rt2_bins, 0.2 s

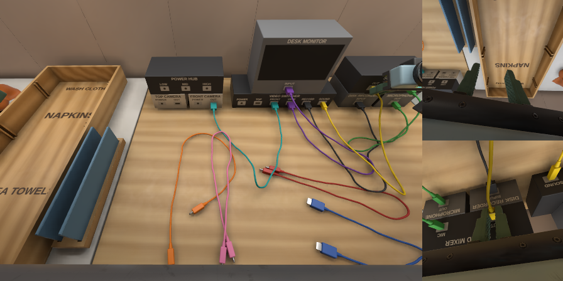R 654 -496 89, 57 -1 -82, 0 100 -1, 11. L 461 389 235, 26 -6 -96, 26 97 0, 45. Base. Head 0 53. Camera 211 0 429, 60 0 -80, 0 -100 0

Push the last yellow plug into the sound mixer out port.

0 128 128 128 129 128 128 255 128 128 128 128 128 128 150 128 128 128 128 128
